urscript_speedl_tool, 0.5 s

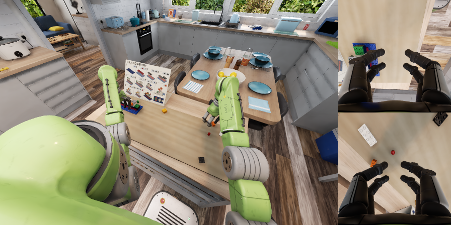R 251 543 409, 0 100 0, -86 -1 -51, 27, tips 18 -21 147, 18 21 146, -18 21 147, -18 -22 146. L -294 537 495, 0 100 0, -42 0 -91, 43, tips 18 30 146, 18 -29 146, -18 -30 146, -18 30 147. Base. Camera 683, 0 75 66, 100 0 0

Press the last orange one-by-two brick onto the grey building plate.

speedl(in_tool([0.001, -0.040, 0.000, 0.00, 0.00, -1.21]), a=5) # right
rq_move(200) # right
set_thumb([0.000, 0.000, 0.000]) # right
set_index([0.000, 0.000, 0.000]) # right
set_middle([0.000, 0.000, 0.000]) # right
set_ring([0.000, 0.000, 0.000]) # right
speedl(in_tool([0.000, 0.000, 0.000, 0.00, 0.00, 0.00]), a=5) # left
rq_move(167) # left
set_thumb([0.000, 0.000, 0.000]) # left
set_index([0.000, 0.000, 0.000]) # left
set_middle([0.000, 0.000, 0.000]) # left
set_ring([0.000, 0.000, 0.000]) # left
set_base([0.000, 0.000, 0.000])
